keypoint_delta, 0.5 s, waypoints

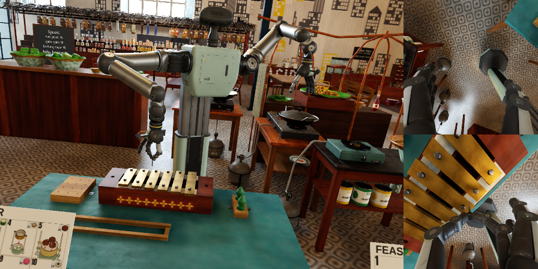R -187 536 1254, -6 100 5, -71 -8 70, 6, tips 0 -13 143, 23 78 145, 0 10 144, -23 77 146. L 591 212 1629, 0 100 0, -91 0 -42, 126, tips 0 76 145, 23 -74 147, 0 -74 147, -23 -74 147. Base. Camera 1517, 3 31 95, 100 -9 0

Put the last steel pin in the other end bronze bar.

R647501504499499505507500497t500524486i500500500m500464476r500501500 L501500500 B500500500
